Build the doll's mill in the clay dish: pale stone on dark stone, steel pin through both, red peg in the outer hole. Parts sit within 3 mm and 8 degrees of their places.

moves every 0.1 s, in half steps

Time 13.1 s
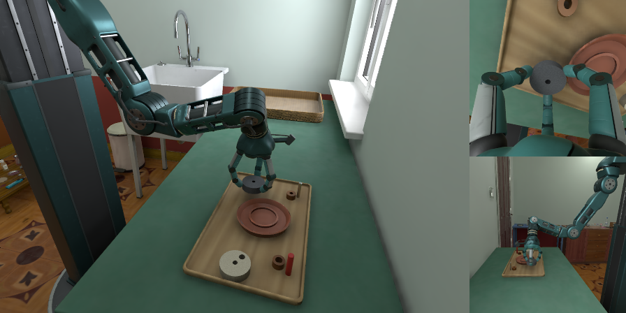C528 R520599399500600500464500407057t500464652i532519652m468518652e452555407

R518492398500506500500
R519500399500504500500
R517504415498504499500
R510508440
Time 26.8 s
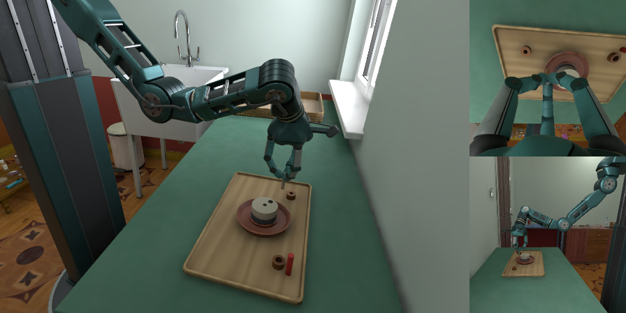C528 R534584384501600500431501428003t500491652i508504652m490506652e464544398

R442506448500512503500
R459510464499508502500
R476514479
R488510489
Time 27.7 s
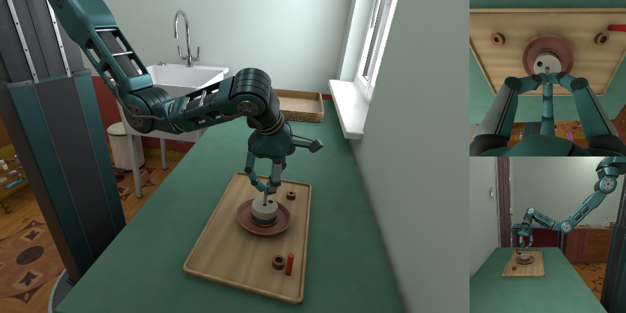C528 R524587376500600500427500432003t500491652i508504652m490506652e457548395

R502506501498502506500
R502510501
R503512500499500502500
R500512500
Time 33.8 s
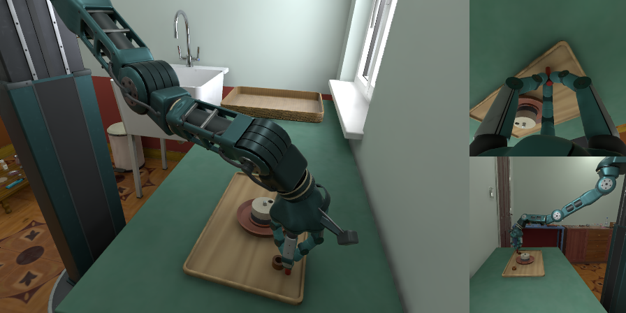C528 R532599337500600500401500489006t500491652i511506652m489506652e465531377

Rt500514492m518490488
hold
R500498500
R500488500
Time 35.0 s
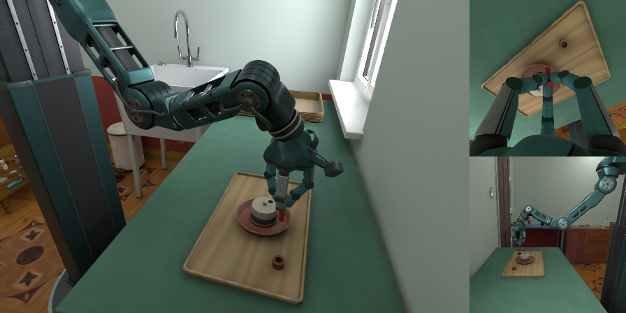C528 R530582360500600499401500489006t500492651i511506652m489506652e460544390

R492500597
R493506585
R493512572
R495516549
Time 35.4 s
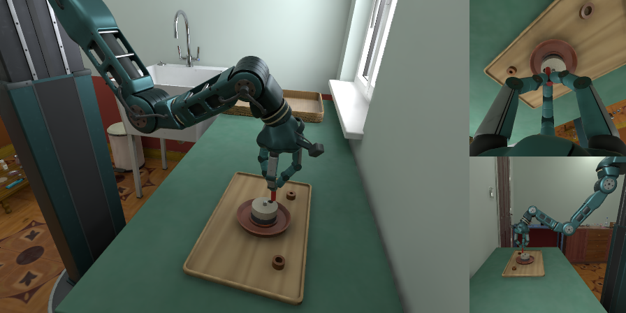C528 R529584377500600500401500489006t500492651i511506652m489506652e456550400

R499516527
R500510510
hold
hold
hold
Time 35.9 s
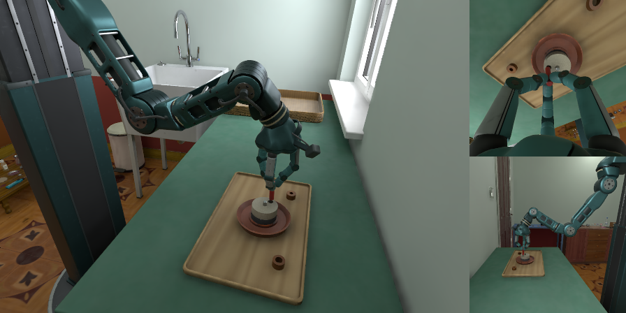C528 R529585379500600500401500489006t500492651i511506652m489506652e455552402

R502500501501500506500t500519488i474485479m526486481
R502502501500500510500t500523485i469483474m530483476
R500506500i469483474m531483475
R501510498i469483474m531483475
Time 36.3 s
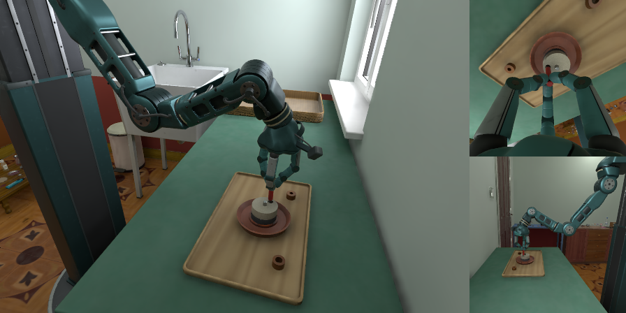C528 R529586379495600500401495489004t500493651i511506651m489506651e457551402

R500516500i469483474m531483475
R500518500i469483474m531483475
hold
R500506500
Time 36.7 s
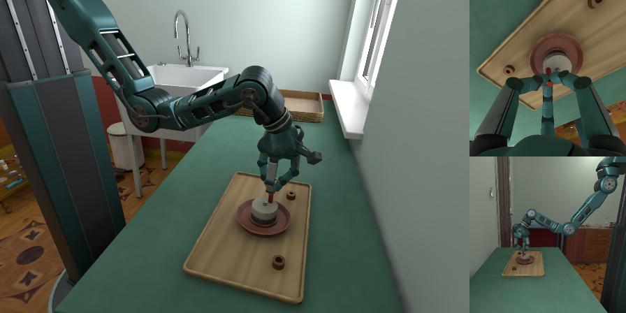C528 R529589379496600500401496489004t500493651i511506651m490506651e456551402

R500504500499500502500
hold
hold
R497512500i468483474m531483475
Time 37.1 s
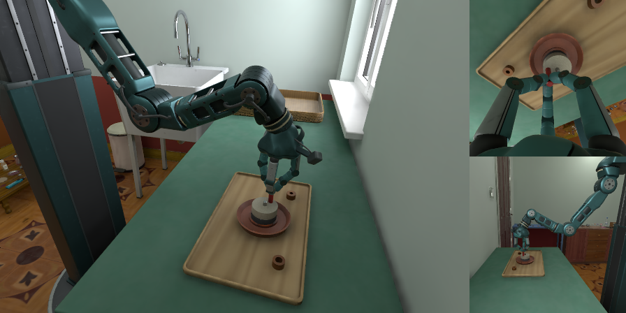C528 R529589379495600499401495489004t500493651i511506651m490506651e457551402

R497522500i468483474m531483475
R497528500i468483474m531483475
R497532500i468483474m531483475
R497532500i468483474m531484475
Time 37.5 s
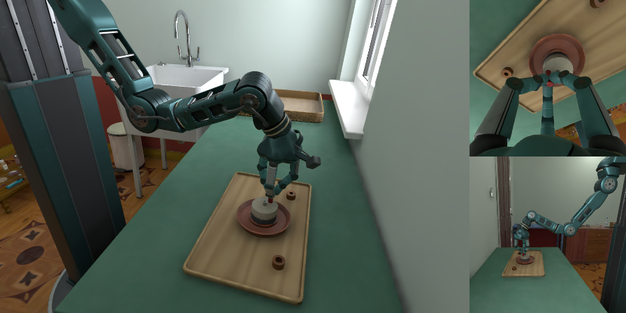C528 R529591379496600499401496489004t500493651i511506651m490506651e456551402

R496534502t500523484i470483475
R494536501
hold
hold
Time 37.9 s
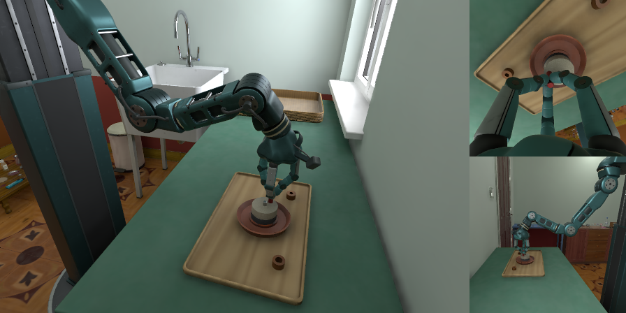C528 R529592379497600499401497489004t500494650i511506651m490506651e456551403

hold
R497518500502500501500t500516490i476486483m523486483
R500506500500500500500t500506497i491495495m509495495
R500502500t500499500i499500500m500500501
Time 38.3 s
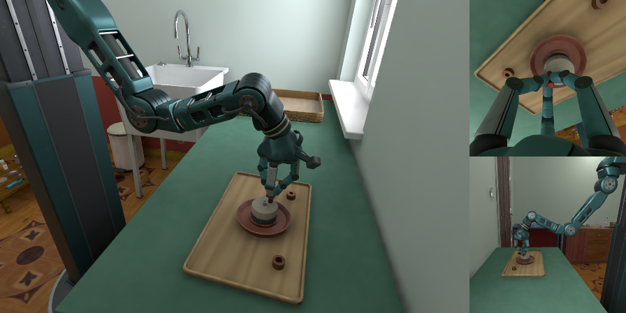C528 R529592379497600499401497489005t500494650i511507651m489506651e455552403

R500500500t500499500i501500500m499500500
R499498502t500498500i501500500
Rt500498499i501501499m499501499
R500498500t500492500i504502499m496503499
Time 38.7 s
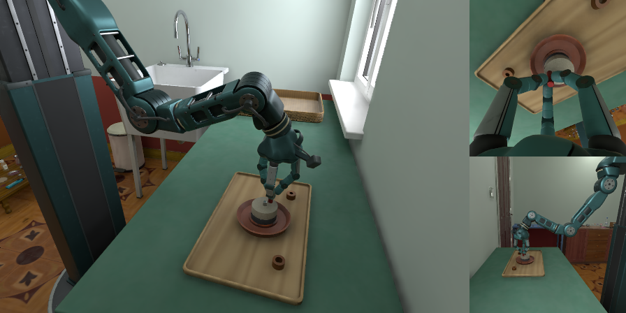C528 R529591379497600499401497489010t500491650i514508652m487507652e455552403

Rt500485501i511506500m489506500
Rt500486502m490506501
Rt500491502i505503501m494503501
R500498500t500496501m498501501
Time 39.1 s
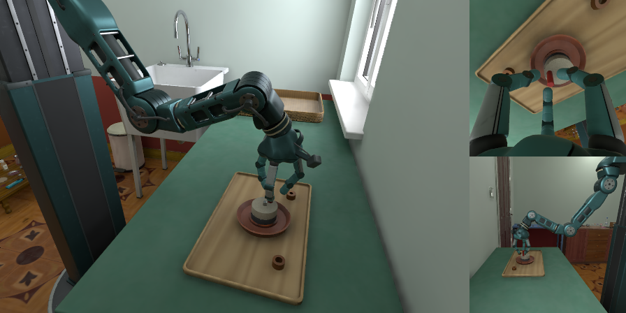C528 R529591379497600499401497489034t500476652i523513652m478513652e456552403

R500488500t500498501
R500474500
R497464500497500490500
R497460500495500481500
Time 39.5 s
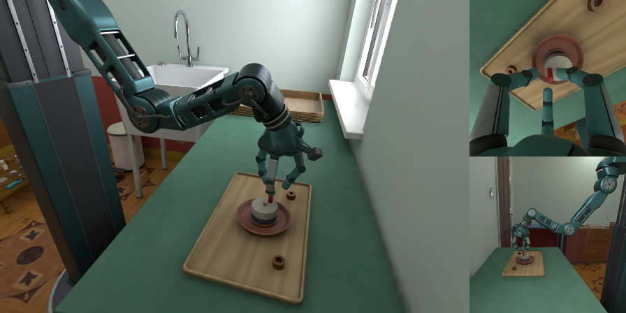C528 R530586379500600498401499489035t500474653i522513652m477513652e455552403

R496464502491500473500
R496470502489500469500
R494476501490500467500
R494478501490500467500
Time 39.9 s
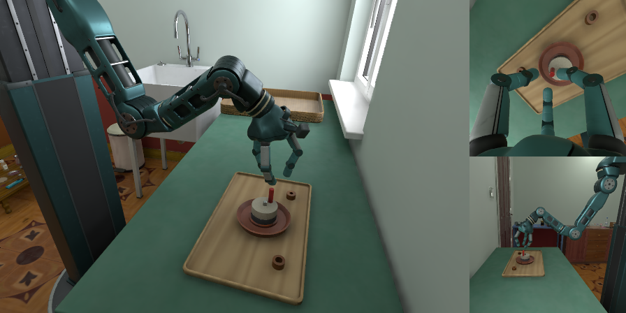C528 R529579379522597491403520488035t500474653i522513652m477513652e446558406

R492478504488500466500
R489480504488498466500
R486480505488498466500
R485480506490500467500
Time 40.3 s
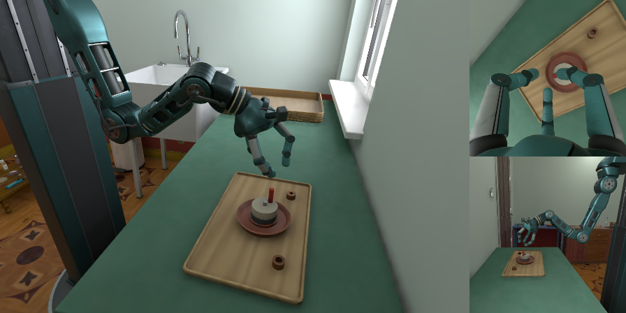C528 R528574380546587483411543484035t500474653i522513652m477513652e433563411

R482482507490500470500
R482484507492500474500
R488490503497500485500
hold
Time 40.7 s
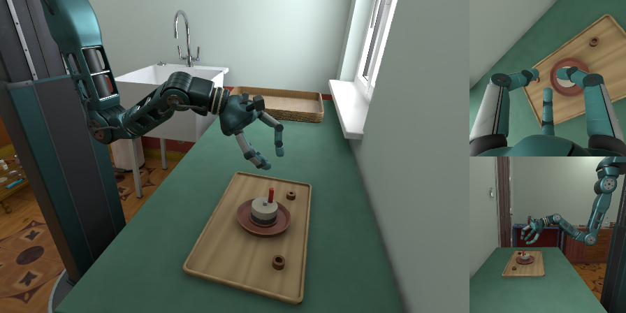C528 R525570381560577478420558482035t500474653i522513652m477513652e422566416

hold
hold
hold
hold
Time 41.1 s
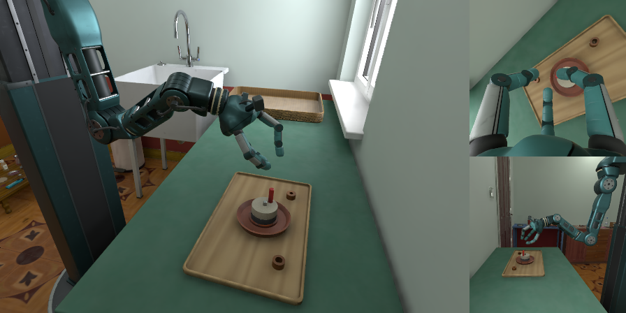C528 R525571381561577478420558482035t500474653i522513652m477513652e422566416

hold
hold
hold
hold
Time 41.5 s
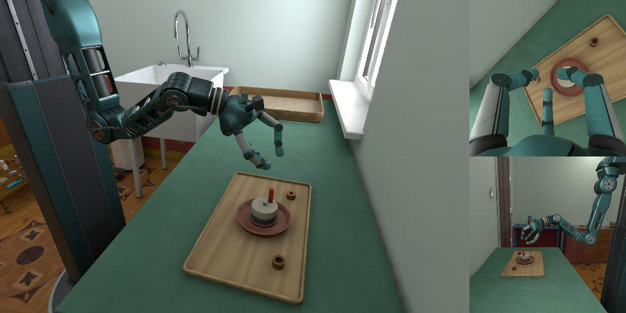C528 R525571381560577478420558482035t500474653i522513652m477513652e423566416

hold
hold
hold
hold
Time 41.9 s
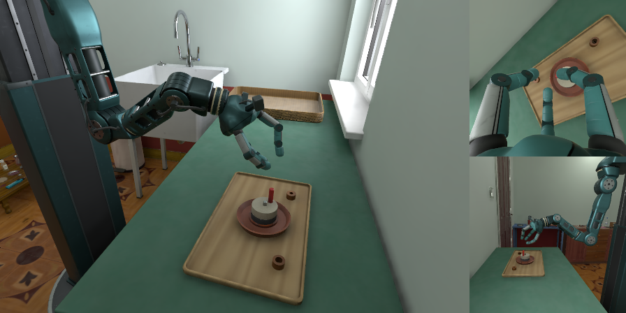C528 R525571381560577478420558482035t500474653i522513652m477513652e423566416

done
